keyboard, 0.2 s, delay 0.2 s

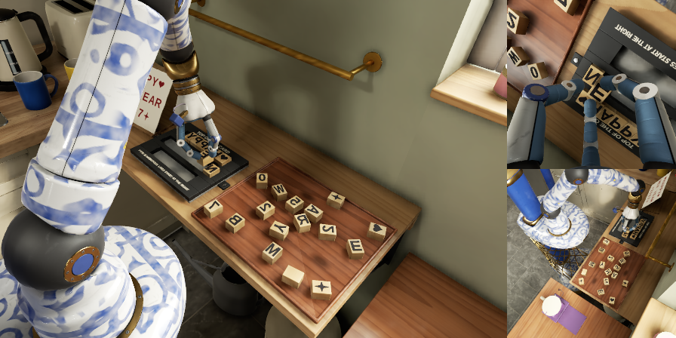R -89 531 679, 25 94 -23, -68 34 65, 28, tips 0 -20 145, 21 10 146, -21 10 146. Base. Camera 605, 3 65 76, 100 -4 0

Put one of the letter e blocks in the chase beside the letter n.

> w1 x15
